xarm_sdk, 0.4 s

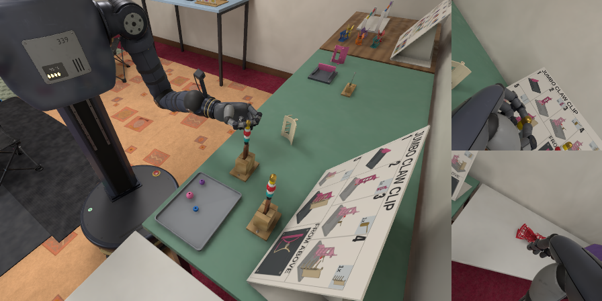R 477 -295 384, 0 0 -100, 100 0 0, 96, tips 15 -12 123, 21 106 124, 4 106 125, -13 107 122, -28 104 102. L 559 306 184, 94 -34 0, -34 -94 -1, 0, tips 18 -35 106, 19 -57 107, 7 -44 65, -10 -41 58, -22 -41 52. Base. Camera 903 -51 584, -56 44 -70, 63 77 -1
right.set_servo_cartesian([476.9, -294.9, 383.9, -179.9, -0.1, 90.0])
right.set_gripper_position(850)
right.move_thumb(15.0, -12.0, 123.1)
right.move_index(21.1, 105.6, 124.2)
right.move_middle(4.0, 106.3, 125.3)
right.move_ring(-12.5, 106.7, 121.6)
right.move_little(-28.1, 104.4, 102.2)
left.set_servo_cartesian([559.4, 306.4, 183.6, -58.2, -89.6, -141.9])
left.set_gripper_position(0)
left.move_thumb(17.8, -35.3, 105.8)
left.move_index(18.6, -56.8, 107.1)
left.move_middle(6.6, -43.5, 64.7)
left.move_ring(-10.2, -40.8, 57.7)
left.move_little(-21.6, -41.0, 52.2)
base.move(0.0, 0.0, 0.0)

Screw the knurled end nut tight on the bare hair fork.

right.set_servo_cartesian([476.9, -294.0, 384.3, -180.0, 0.0, 90.0])
left.set_servo_cartesian([559.5, 302.9, 183.5, -231.3, -89.9, 13.4])
left.move_thumb(20.1, -55.3, 93.1)
left.move_index(23.2, -37.0, 93.9)
left.move_middle(6.6, -44.5, 62.9)
left.move_ring(-10.0, -42.1, 56.4)
left.move_little(-21.5, -41.9, 50.4)
